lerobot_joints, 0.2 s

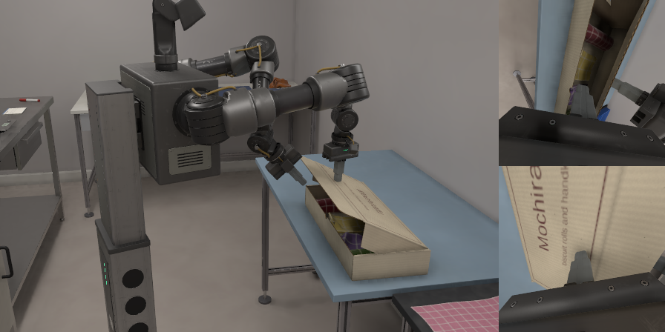R joints 101 10 -114 80 -67 15 70, 583 -96 180, 0 7 -100, -100 -2 0, 0. L joints 109 -23 -124 115 -69 -36 125, 462 -67 179, 65 -17 -74, 72 -19 67, 0. Torso joints 789. Base. Camera -358 -1351 776, 41 85 -34, 90 -44 -1
{"right_j1.pos": 100.5, "right_j2.pos": 10.0, "right_j3.pos": -113.5, "right_j4.pos": 79.8, "right_j5.pos": -66.6, "right_j6.pos": 15.4, "right_j7.pos": 69.9, "right_grip.pos": 0, "left_j1.pos": 108.7, "left_j2.pos": -22.7, "left_j3.pos": -123.8, "left_j4.pos": 115.0, "left_j5.pos": -68.8, "left_j6.pos": -36.2, "left_j7.pos": 125.2, "left_grip.pos": 0, "t1.pos": 789.2, "forward.pos": 0.0, "left.pos": 0.0, "turn_left.pos": 0.0}

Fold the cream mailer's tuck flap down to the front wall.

{"right_j1.pos": 100.5, "right_j2.pos": 11.2, "right_j3.pos": -113.3, "right_j4.pos": 81.0, "right_j5.pos": -66.7, "right_j6.pos": 14.9, "right_j7.pos": 70.8, "right_grip.pos": 0, "left_j1.pos": 108.5, "left_j2.pos": -22.8, "left_j3.pos": -123.4, "left_j4.pos": 114.4, "left_j5.pos": -68.3, "left_j6.pos": -36.3, "left_j7.pos": 123.6, "left_grip.pos": 1, "t1.pos": 789.0, "forward.pos": 0.0, "left.pos": 0.0, "turn_left.pos": 0.2}
